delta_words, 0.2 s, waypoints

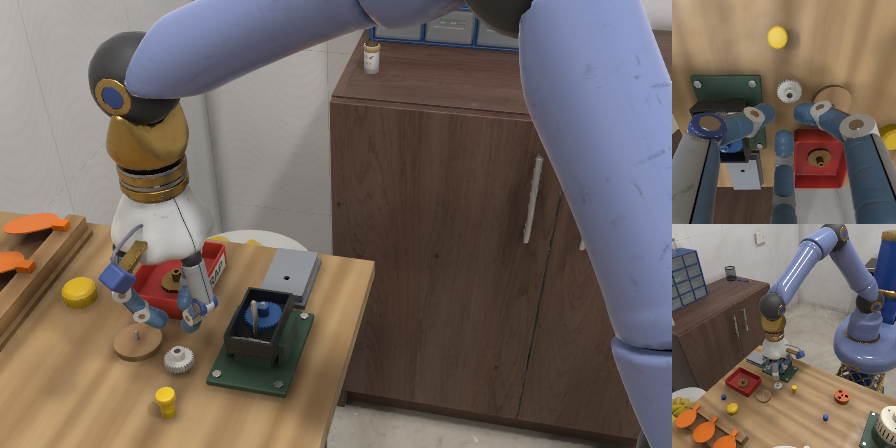R -164 521 561, 0 100 -1, -73 0 68, 20, tips 0 -18 147, 16 9 147, -16 9 147. Camera 600, -1 60 80, 100 1 0

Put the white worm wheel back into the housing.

R left 6 down 16 near 3 tipaway 0 open 1i500499500m500500500
